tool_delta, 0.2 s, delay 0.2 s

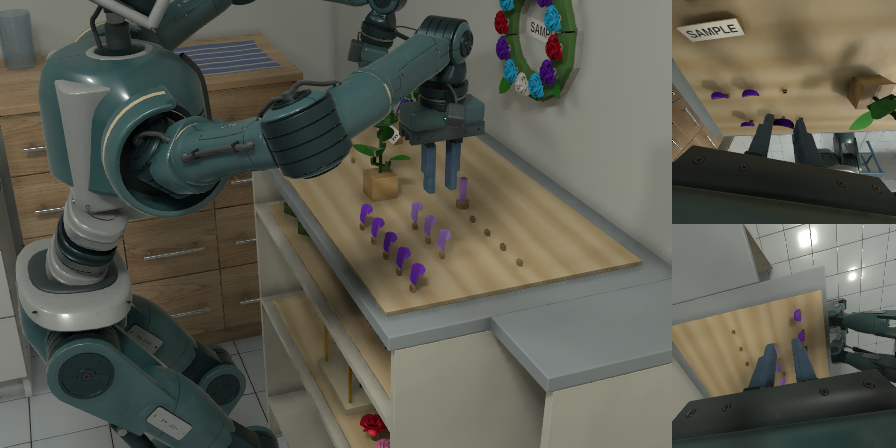R 141 532 1185, 1 100 1, -95 1 -33, 23. L 37 575 1668, -25 97 -1, 0 -1 -100, 29. Base. Camera 713, -1 45 89, 100 2 0

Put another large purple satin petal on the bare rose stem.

R500500500 L481550418525502600497
